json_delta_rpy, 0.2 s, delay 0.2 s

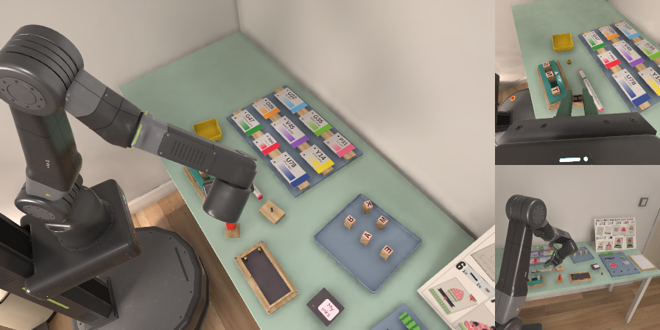R 477 -144 910, 22 67 -71, 97 -25 6, 19. Base. Camera 378 -638 1651, 17 56 -81, 90 -43 -11

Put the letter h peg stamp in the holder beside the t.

{"arm": {"position": {"x": -17.4, "y": 24.6, "z": -7.0}, "rotation": {"roll": 2.4, "pitch": 1.2, "yaw": 6.6}, "grip": 0.12}}
